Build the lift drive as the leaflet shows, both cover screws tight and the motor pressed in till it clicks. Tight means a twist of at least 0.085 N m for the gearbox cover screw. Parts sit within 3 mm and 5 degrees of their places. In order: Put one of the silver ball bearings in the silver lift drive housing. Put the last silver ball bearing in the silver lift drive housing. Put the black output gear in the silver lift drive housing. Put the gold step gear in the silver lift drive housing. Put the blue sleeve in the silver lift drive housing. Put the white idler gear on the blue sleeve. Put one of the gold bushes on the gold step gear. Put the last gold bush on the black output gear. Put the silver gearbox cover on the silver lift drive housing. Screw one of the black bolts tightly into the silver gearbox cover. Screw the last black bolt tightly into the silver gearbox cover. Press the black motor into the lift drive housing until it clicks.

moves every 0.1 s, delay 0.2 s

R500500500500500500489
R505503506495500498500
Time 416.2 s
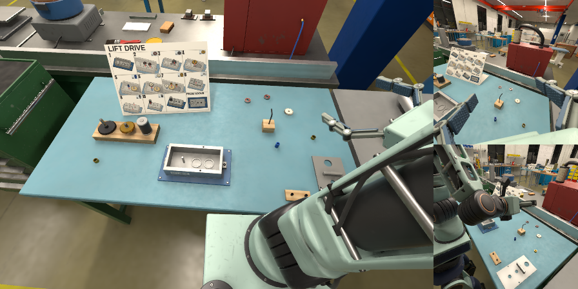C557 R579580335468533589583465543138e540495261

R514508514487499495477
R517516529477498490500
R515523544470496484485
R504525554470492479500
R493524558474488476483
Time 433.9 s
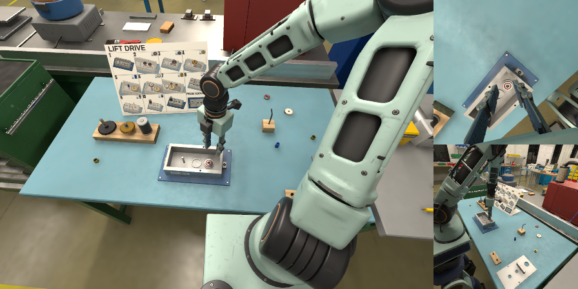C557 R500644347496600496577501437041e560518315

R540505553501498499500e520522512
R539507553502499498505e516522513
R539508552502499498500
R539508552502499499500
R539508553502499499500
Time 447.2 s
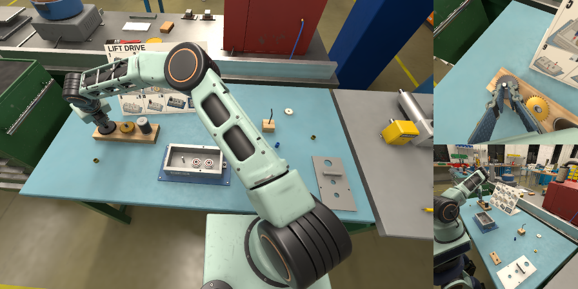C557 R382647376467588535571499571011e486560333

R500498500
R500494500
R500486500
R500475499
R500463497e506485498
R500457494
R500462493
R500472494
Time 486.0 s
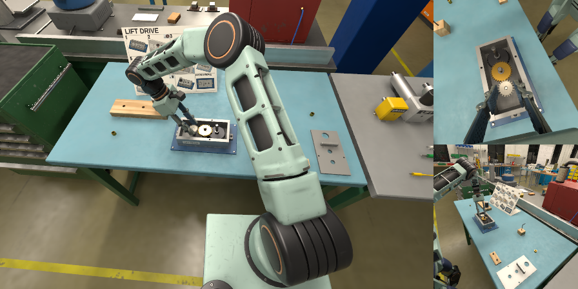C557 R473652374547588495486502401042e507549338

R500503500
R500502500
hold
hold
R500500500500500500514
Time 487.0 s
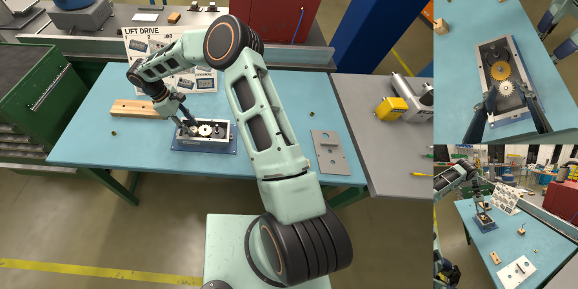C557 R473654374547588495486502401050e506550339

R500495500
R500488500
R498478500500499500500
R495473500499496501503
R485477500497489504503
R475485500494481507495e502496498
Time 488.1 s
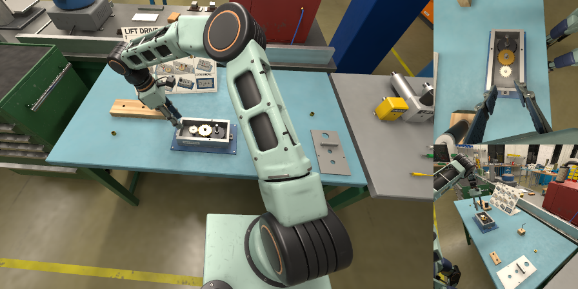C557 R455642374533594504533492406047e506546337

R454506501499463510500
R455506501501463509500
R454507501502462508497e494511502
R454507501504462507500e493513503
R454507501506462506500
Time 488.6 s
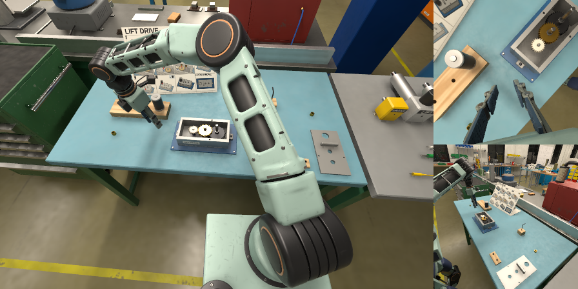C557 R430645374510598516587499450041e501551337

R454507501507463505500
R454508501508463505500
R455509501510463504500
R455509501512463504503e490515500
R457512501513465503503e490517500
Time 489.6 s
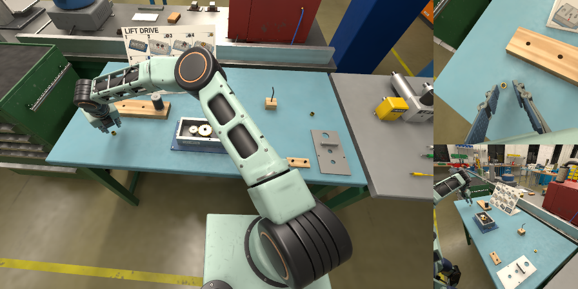C557 R386655375469589533573500568038e489566336

R500500500
hold
R500501500
R501505500
R501510500
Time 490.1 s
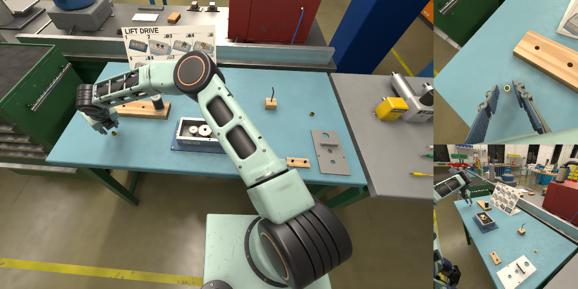C557 R385656375467588534570499571038e489566336

R500515500
R500517500
R500514500501500501500
R500508500
hold
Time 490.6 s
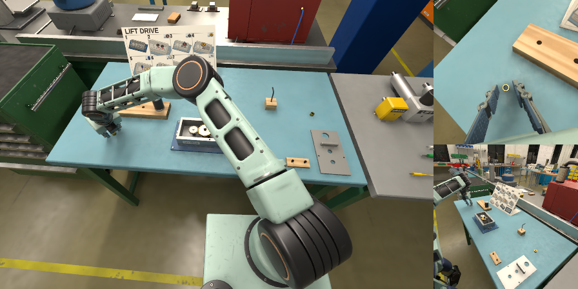C557 R385664375466588534570499571038e488570337

hold
hold
R500501500500500500471
hold
hold
hold
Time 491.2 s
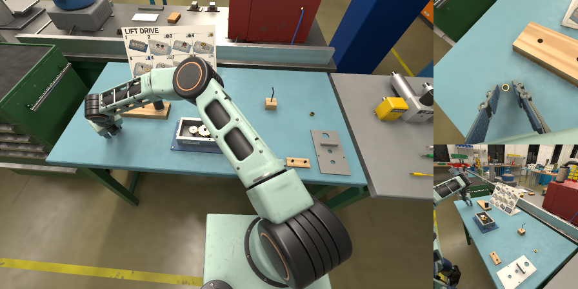C557 R385664375466587534570499571026e488570337

hold
hold
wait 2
R502495500499501499500
R506489500499502499500
R519482499500504500500
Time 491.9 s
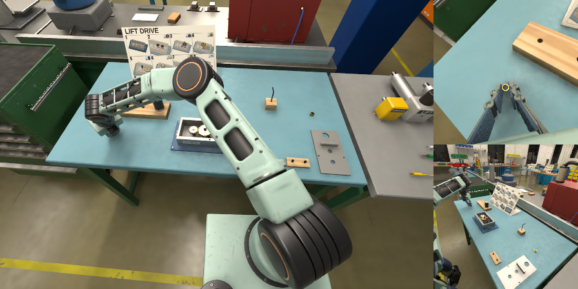C557 R385664375466588534570499571017e488569337

R535480498500507500500e527472507
R550481498500509500500e536467507
R559483497499511499500e540464504
R564485497499513499500e541463500
R564485497499513499500e540465496
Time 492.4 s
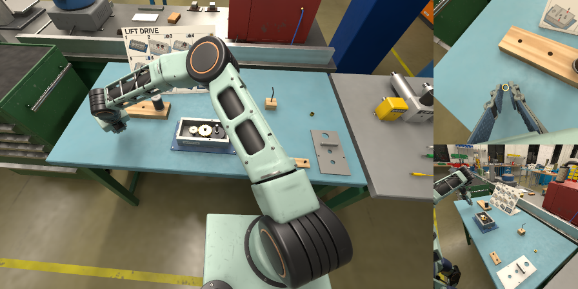C557 R402655374470587538578500562017e504553339

R565485497499513499500e539466493
R565485497499514499500e539467490
R565485497500514499500e538469487
R565486497500513499500e538470483
R565487497499513499500e536472480
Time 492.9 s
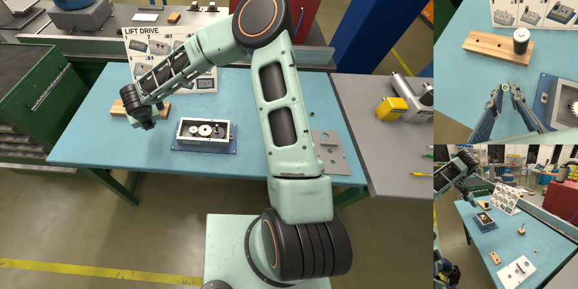C557 R437647372479588544591500542017e525535335

R566490497499513499500e535474478
R565492497499513499500e533476477
R562495497499513499500e530480477
R555502497499511499500e524487482
R542509498500509499500e517495491
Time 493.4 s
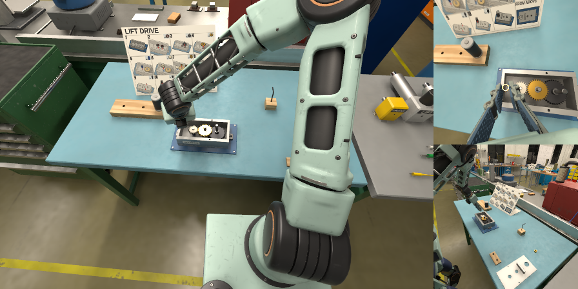C557 R471641370490588547598500520017e544521323

R524511500
R510511500500502499500
R502507499
hold
hold
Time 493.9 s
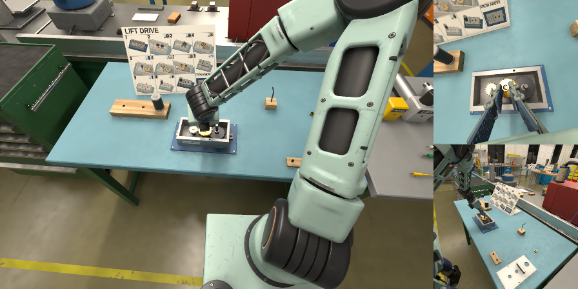C557 R487645369496588547600499509017e549521321

hold
R501501502
R501501503
R500501502
R500502500
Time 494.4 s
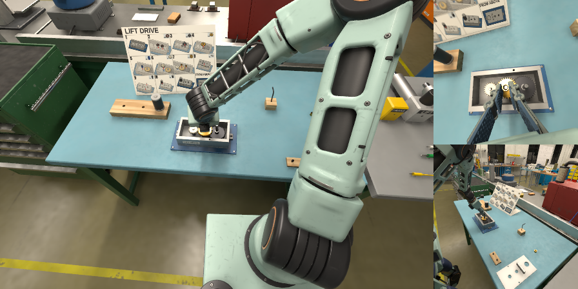C557 R487646370496588547600499509017e549521322

R500503500
R500503500
R500502500
R500503500
R500504500
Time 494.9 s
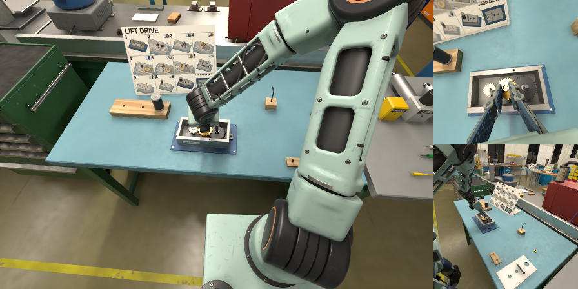C557 R487647370496588547600499509017e549522323

R500503501
R500501500
hold
hold
hold
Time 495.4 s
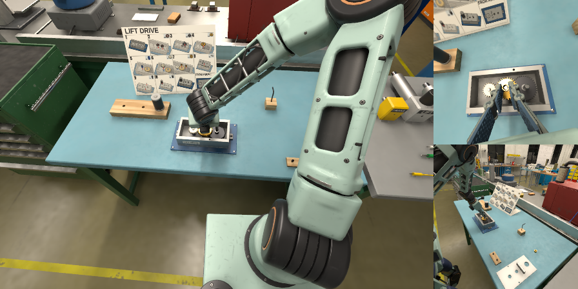C557 R487648370496588547600499509017e549523324

R500504500
R500507500
R500508500
R500506500
R500503500
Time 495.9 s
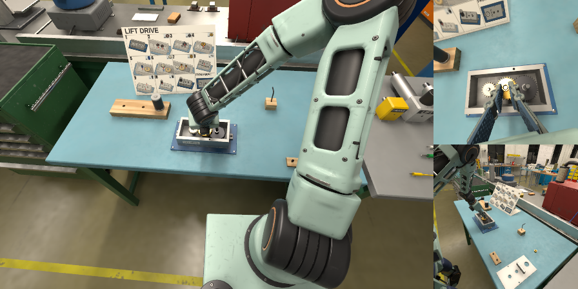C557 R487650370496588547600499509017e548525325

hold
hold
R500501500500500500514
R500501500500500500511
hold
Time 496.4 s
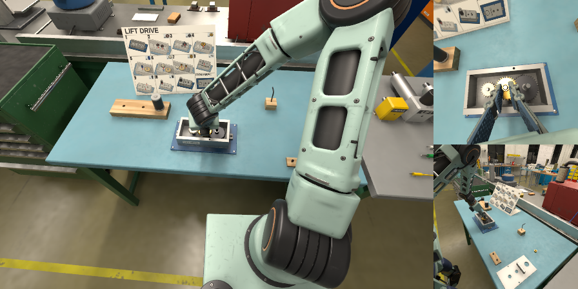C557 R487651370496588548600499509019e548526326

hold
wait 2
R500494500
R500487500
R501478499
R503471500500501500500e505479478
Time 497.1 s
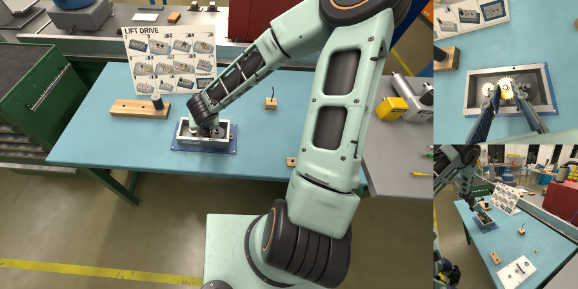C557 R487650370496588548600499509028e548523324

R511471503499503500500
R523478506499505500505
R539487510498507501500
R553495514498510501500
R560502516498511501500e525498485
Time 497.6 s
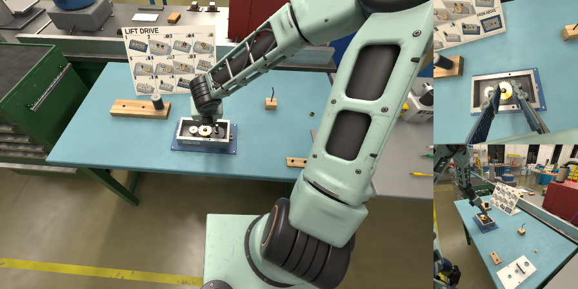C557 R494637372498588547600500504033e554514311

R560506516498512500500e525502490
R560508516498512500500e523505493
R562509516499512500500e522506494
R560510515499512500504e522508496
R560509516499512500503e521510498
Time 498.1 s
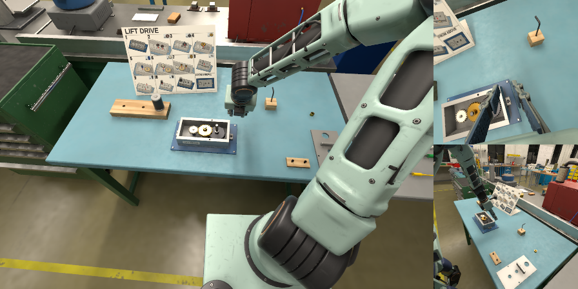C557 R527639380507590543598501483033e567515305

R560509515499512500500e520511499
R562510516499512499500e520513500
R561510516500512499500e520515501
R561509516500513499500e520516502
R560509515500513499500e519516503
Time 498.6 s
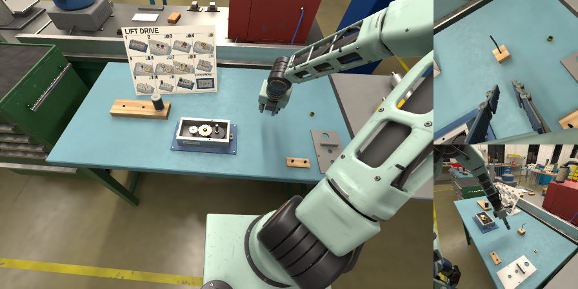C557 R560644388515591538592501461036e579521305

R560510516500512499505e518518504
R561510516501512499500e518520504
R560510516501512499500e517522505
R556513515501511499497e515523507
R551516513501511499500e513524509
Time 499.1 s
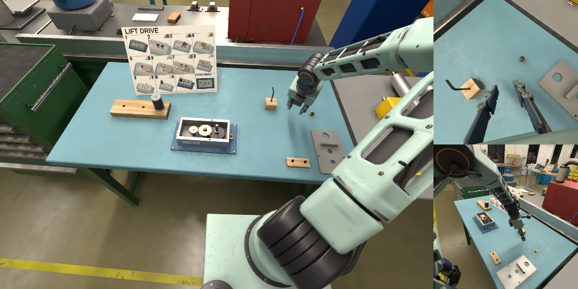C557 R593650396524591533581500441041e589532306

R537514510501508499500e509519508
R523511507501505498500e504513507
R511505504
R503502501501501499500
hold
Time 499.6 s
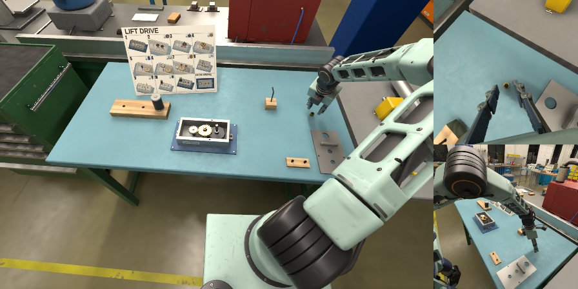C557 R613657402530591530571499430038e594542310

hold
hold
hold
R499504501
R498509502
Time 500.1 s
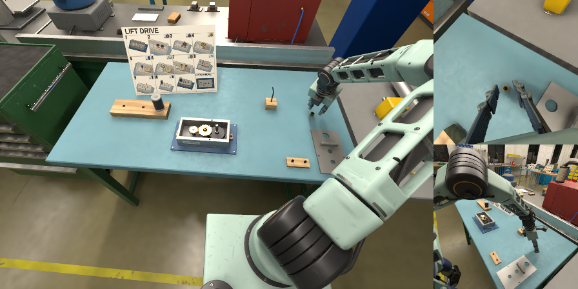C557 R614657402531590530571499429038e594542310

R498515502
R499517501
R500514500
R500507500
R499502500
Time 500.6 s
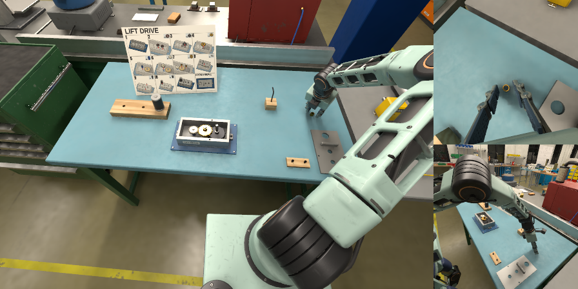C557 R613664402531590530571499430038e594545313

hold
hold
R500500500500500500471
hold
hold
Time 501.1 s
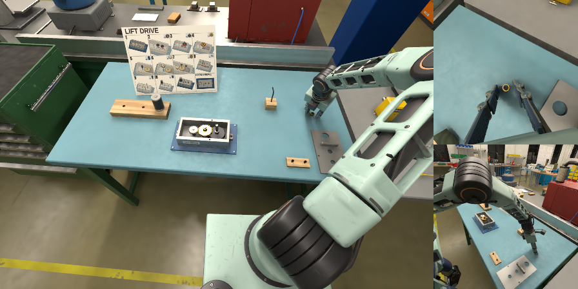C557 R613664402531590530571500429036e594546314

hold
hold
hold
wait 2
R499496500500499500500
R496490498
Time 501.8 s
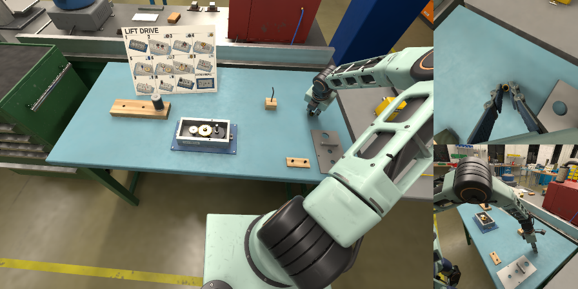C557 R613664402531590530571500429017e594546314

R486485495500496500500
R473482491500494500500e495481490
R458483487500491500500
R449485484499488500500
R443486483499487501500
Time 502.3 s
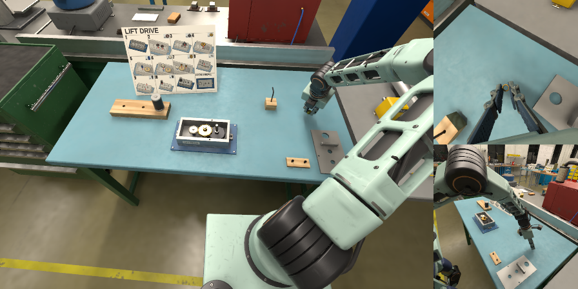C557 R602657399528590534577500436017e591537309

R444487483499488501500e484478493
R442487482499487501500e484480493
R443488483499487500500e483481494
R442487483500487500500e481482495
R443487483500488501500e481483496
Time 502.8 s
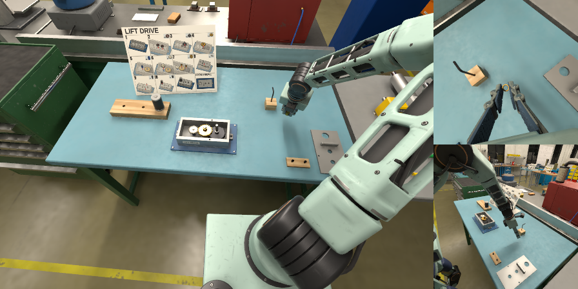C557 R571649390519590539590499457017e581524306

R444487483499488501500e481485496
R443488483499487500500e481486497
R442487483500487500500e480487498
R443487484500487501500e481488498
R443487484499487501500e481490498
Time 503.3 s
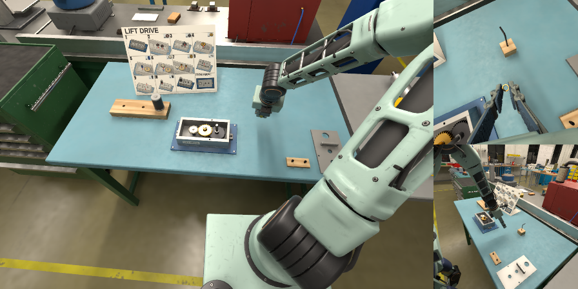C557 R540642380510590542598499479017e570515304

R442487483499487501500e481491499
R444489483500488500500e482494502
R445492484500488500500
R455500487500490501500
R467507490499492501500
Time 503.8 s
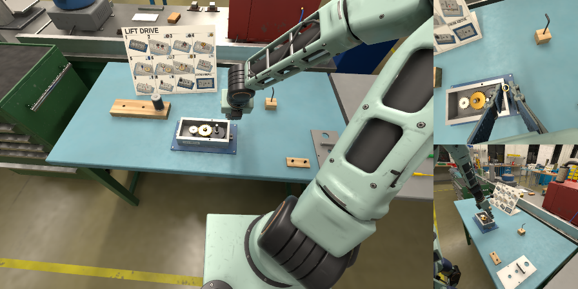C557 R509636372500590543600499502017e559511304

R482511495
R493510498500498501500
R499506500
hold
hold
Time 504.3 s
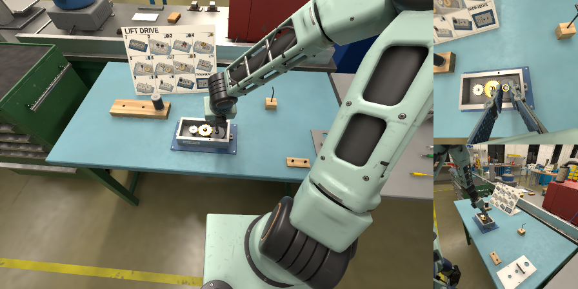C557 R500640369496590543600500510017e556514310

hold
R500501500
R499503500
R499503500
R500503501
R501503500
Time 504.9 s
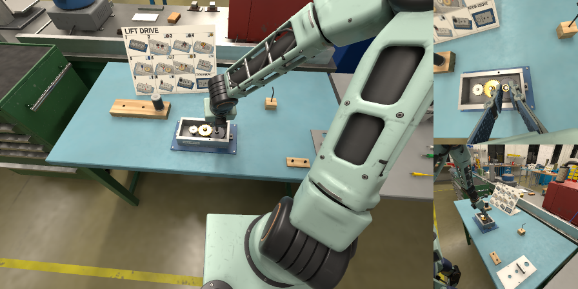C557 R499641369496590543600500510017e556514311

R501503500
R500503500
R500503500
hold
hold
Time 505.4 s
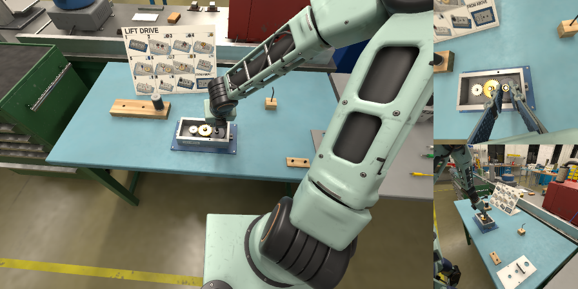C557 R499643369496590543600500510017e556515312

hold
R500504500
R500510500e502509511
R500515500e503513515
R500518501e502515516
R500514500e501512512
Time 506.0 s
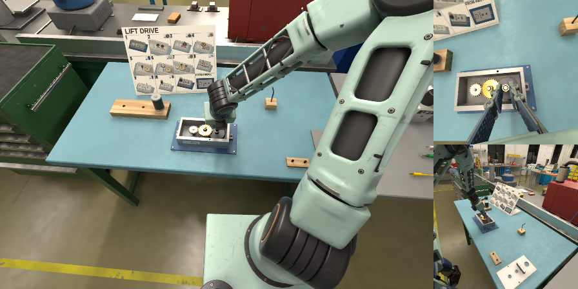C557 R499647369496590543600500510017e557519316

R500509500
hold
hold
hold
R500500500500500500515
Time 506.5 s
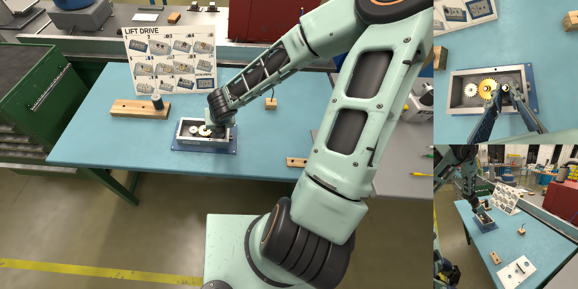C557 R499651369496590543600500510017e557522320

R500500500500500499511
hold
R500500500500500500500
R500500500
hold
hold
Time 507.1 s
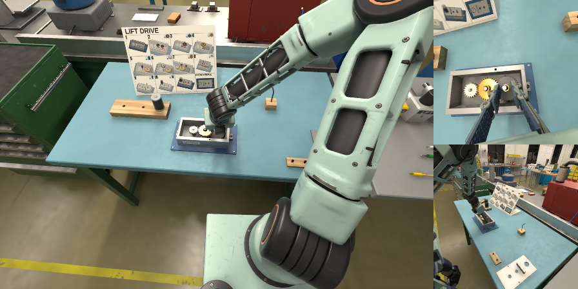C557 R499651369496590543600500510028e557522320

R500494500
R500487500
R500477499
R503471499499501501500
R513472499498505502500
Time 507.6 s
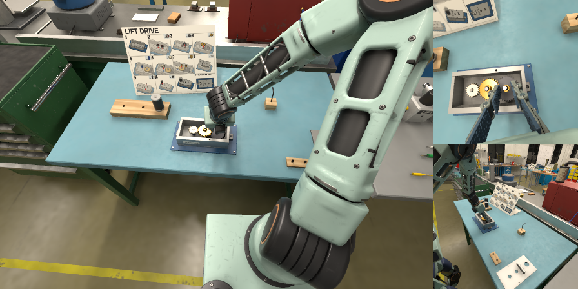C557 R499647369496590543600500510028e556517315

R527479498497510504505e513484469
R544490497495517506500e523491471
R557499496493522508500
R562506496493523509500
R563508496493524508500
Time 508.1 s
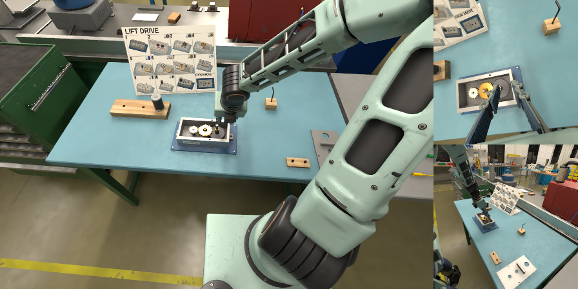C557 R514636368497592538599507490033e564510299

R563509495492525507500
R565509495492526506500e534512483
R564509495493526506500e533514484
R564509494493526505505
R563509495493525504500
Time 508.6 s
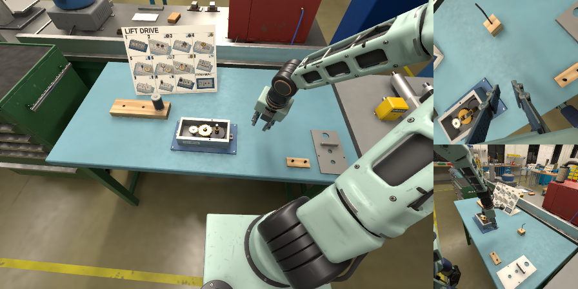C557 R549641365498597526582516445033e582515288

R564509495493526504500
R565509495493527503500
R563508495493526502500
R562508495493526501500e517517499
R563509495493526501500
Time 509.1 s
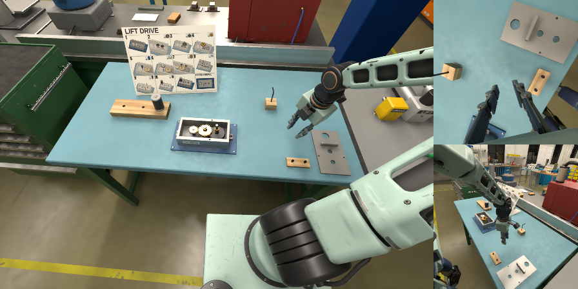C557 R583646362499599514544513411038e594523284

R560513496494525500503
R555516496494524500500
R540515497495518499500
R525511498497511499500
R511506500499506498503
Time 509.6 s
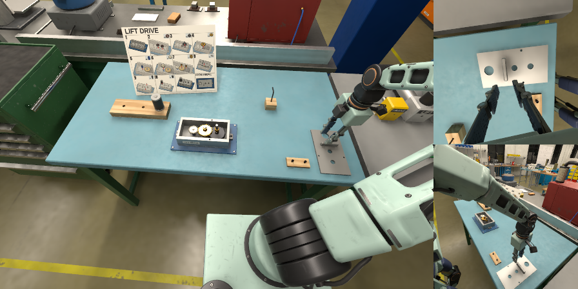C557 R615652358500600502499502400038e602534286

R504502500500502499503
R500500500500500499495
hold
hold
hold
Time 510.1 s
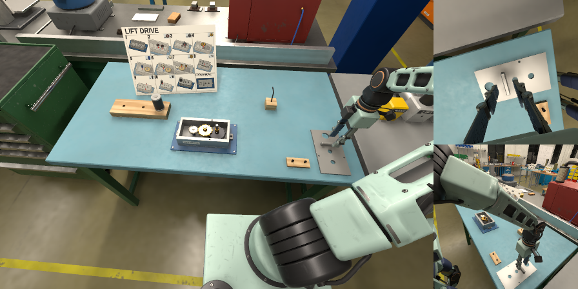C557 R620654358501600500492500400037e603535288

hold
R500505500
R500512501
R500519501
R499521501
R500516500
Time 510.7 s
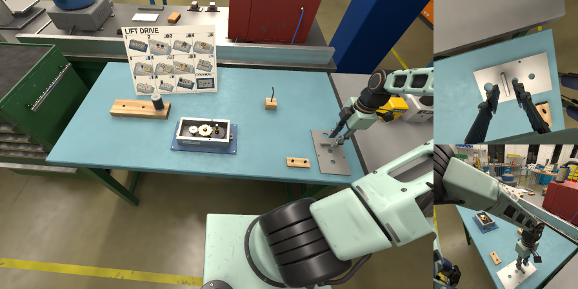C557 R620658358501600500492500400036e604538290

R500509500
hold
hold
hold
R500501500500500500490
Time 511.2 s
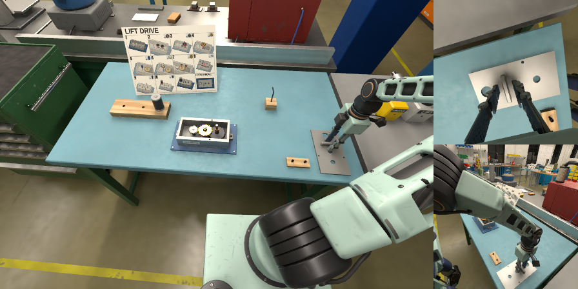C557 R620663359501600500492500400036e604540291

R500501500500500500490
R500501500500500500490
R500501500500500500474
hold
hold
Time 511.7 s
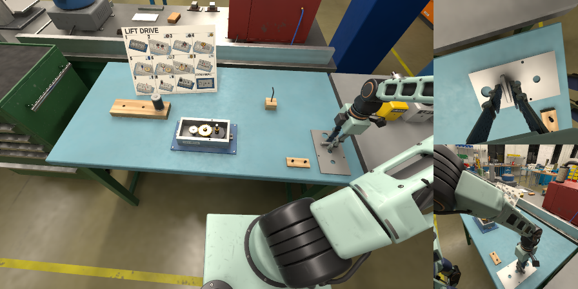C557 R620664359501600500492500400018e605540291

hold
hold
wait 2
R500494500
R499488500e500495494
R497478500500499500500
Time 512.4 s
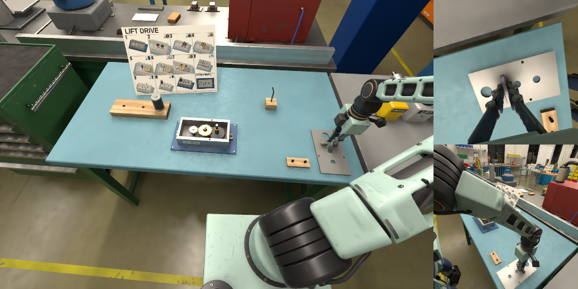C557 R620664358501600500492500400012e604540291

R493470501500497500500
R480470503499493500500
R465476505499489500500
R451482507500485500500
R442485507500482500500
